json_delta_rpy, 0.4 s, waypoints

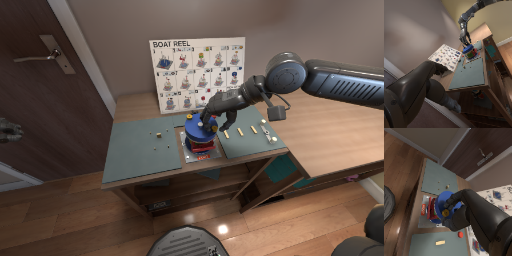R 418 -168 131, 5 1 -100, 40 92 3, 25, tips 15 27 124, 24 67 126, 7 68 125, -10 40 66, -22 39 59. L 388 345 187, 21 -45 -87, -37 78 -50, 96, tips 15 12 123, 21 -106 124, 4 -106 125, -13 -107 122, -28 -104 102. Base. Head -13 40. Camera 156 -18 460, 63 -17 -76, -22 -97 4

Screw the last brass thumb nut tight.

{"right": {"position": {"x": 2.4, "y": 0.0, "z": 0.4}, "rotation": {"roll": -2.1, "pitch": 0.2, "yaw": 47.1}, "thumb": {"thumb_x": 0.1, "thumb_y": -0.2, "thumb_z": 0.0}, "index": {"index_x": 0.0, "index_y": -0.1, "index_z": 0.0}, "middle": {"middle_x": -0.5, "middle_y": 0.6, "middle_z": -0.1}, "ring": {"ring_x": 0.0, "ring_y": 0.0, "ring_z": 0.1}, "little": {"little_x": 0.6, "little_y": 0.3, "little_z": -0.8}}, "left": {"position": {"x": 0.4, "y": 0.0, "z": -0.3}}, "head": {"pan": -0.2, "tilt": 0.0}}
